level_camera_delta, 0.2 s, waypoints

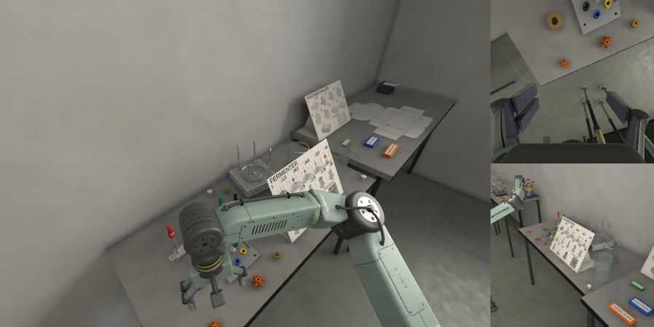R -93 577 246, 0 100 0, 95 0 32, 111. Base. Camera 862, -3 61 79, 100 4 0

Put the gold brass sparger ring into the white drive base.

R476540529500500500469
